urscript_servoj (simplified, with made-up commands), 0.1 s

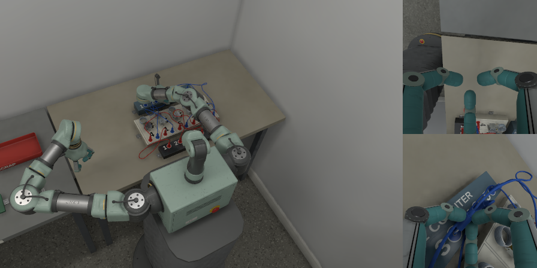R joints 90 3 -127 49 -149 109 -8, 683 -254 67, 26 -77 -58, -92 -38 10, 8, tips 0 -15 132, 8 7 131, -8 7 131. L joints 96 66 -81 122 -125 126 48, 393 330 186, 0 0 -100, 81 58 0, 24, tips 0 20 133, 17 -10 132, -17 -10 133. Torso joints 369. Base. Camera -447 385 1540, 45 -36 -81, -49 -86 11
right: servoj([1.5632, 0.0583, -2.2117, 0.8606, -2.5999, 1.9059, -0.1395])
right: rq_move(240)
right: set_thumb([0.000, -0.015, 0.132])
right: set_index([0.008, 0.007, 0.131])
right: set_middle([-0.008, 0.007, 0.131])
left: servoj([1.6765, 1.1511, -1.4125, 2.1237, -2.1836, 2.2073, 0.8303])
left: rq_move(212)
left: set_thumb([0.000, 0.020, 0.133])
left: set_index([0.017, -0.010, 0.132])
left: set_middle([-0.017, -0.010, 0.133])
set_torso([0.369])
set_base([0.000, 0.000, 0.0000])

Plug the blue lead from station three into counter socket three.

right: servoj([1.5701, 0.0549, -2.1934, 0.8852, -2.5992, 1.9229, -0.0848])
right: rq_move(255)
right: set_thumb([0.000, -0.009, 0.129])
right: set_index([0.005, 0.003, 0.129])
right: set_middle([-0.006, 0.003, 0.129])
left: servoj([1.6762, 1.1512, -1.4128, 2.1225, -2.1836, 2.2068, 0.8291])
left: set_index([0.017, -0.010, 0.133])
left: set_middle([-0.018, -0.010, 0.133])
set_base([0.000, 0.000, 0.0002])
